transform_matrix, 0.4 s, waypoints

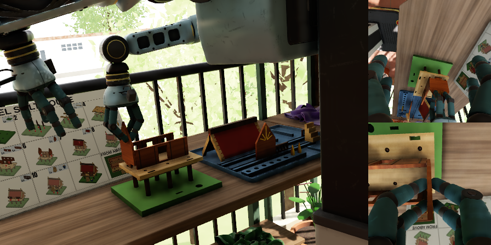R 478 74 170, 0 1 -100, 21 98 1, 0, tips 18 -8 130, 19 8 130, -19 9 131, -19 -8 131. L 424 277 258, 2 -21 -98, 100 7 0, 112, tips 19 66 131, 19 -66 131, -19 -66 131, -19 66 131. Base. Camera -298 556 398, 73 -65 -23, -68 -73 -11
right matrix: -0.977 0.212 0.002 0.478 0.212 0.977 0.014 0.074 0.001 0.015 -1.000 0.170; gripper: 0.000; thumb: 0.018 -0.008 0.130; index: 0.019 0.008 0.130; middle: -0.019 0.009 0.131; ring: -0.019 -0.008 0.131
left matrix: -0.072 0.997 0.017 0.424 0.974 0.074 -0.213 0.277 -0.214 0.002 -0.977 0.258; gripper: 0.112; thumb: 0.019 0.066 0.131; index: 0.019 -0.066 0.131; middle: -0.019 -0.066 0.131; ring: -0.019 0.066 0.131
base: 0.000 0.000 0.000

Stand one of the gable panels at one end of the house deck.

right matrix: -0.977 0.212 0.003 0.478 0.212 0.977 0.013 0.074 0.000 0.014 -1.000 0.159; thumb: 0.018 0.004 0.123; index: 0.019 -0.013 0.118; middle: -0.019 -0.014 0.118; ring: -0.019 0.016 0.117
left matrix: -0.072 0.997 0.019 0.424 0.974 0.074 -0.213 0.277 -0.214 0.003 -0.977 0.258; gripper: 0.111
